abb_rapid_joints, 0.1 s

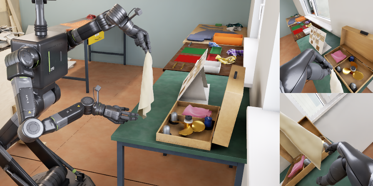R joints 27 31 -58 114 -33 -59 153, 515 -55 896, 69 68 -26, 71 -71 0, 80, tips 15 -1 124, 23 95 125, 6 94 125, -10 41 66, -21 39 59. L joints 121 -7 -92 55 71 -110 132, 580 -25 1211, 40 -13 -91, -31 -95 0, 0, tips 16 -43 125, 26 -51 126, 8 -49 126, -10 -43 56, -22 -42 51. Torso joints 283. Base. Camera 930 -1431 1556, -24 90 -36, 96 27 2
T_ROB_R: MoveAbsJ [27.2,30.9,-58.3,113.7,-33.4,-58.7,153.2], vmax, fine, tool0;
T_ROB_R: g_MoveTo 79.8;
T_ROB_R: Set_thumb [14.8,-0.6,124.0];
T_ROB_R: Set_index [23.5,94.6,125.3];
T_ROB_R: Set_middle [6.4,94.0,125.4];
T_ROB_R: Set_ring [-9.5,40.5,65.6];
T_ROB_R: Set_little [-21.0,39.1,59.3];
T_ROB_L: MoveAbsJ [120.7,-7.0,-91.8,54.8,71.1,-109.8,131.8], vmax, fine, tool0;
T_ROB_L: g_MoveTo 0.0;
T_ROB_L: Set_thumb [15.9,-43.1,124.9];
T_ROB_L: Set_index [26.4,-50.5,125.8];
T_ROB_L: Set_middle [7.8,-49.3,125.6];
T_ROB_L: Set_ring [-10.0,-42.9,55.8];
T_ROB_L: Set_little [-21.9,-41.5,50.6];
Set_torso [283.3];
Set_base [0.0,0.0,0.0];

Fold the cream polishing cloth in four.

T_ROB_R: MoveAbsJ [27.6,30.0,-58.3,112.6,-33.4,-58.4,153.0], vmax, fine, tool0;
T_ROB_R: Set_index [23.4,94.6,125.0];
T_ROB_R: Set_middle [6.4,94.1,124.6];
T_ROB_R: Set_little [-20.8,39.1,59.4];
T_ROB_L: Set_thumb [17.0,-62.5,117.1];
T_ROB_L: Set_index [20.6,-39.2,120.7];
T_ROB_L: Set_middle [5.0,-40.5,120.1];
T_ROB_L: Set_ring [-10.0,-42.5,55.9];
T_ROB_L: Set_little [-21.2,-40.8,51.2];
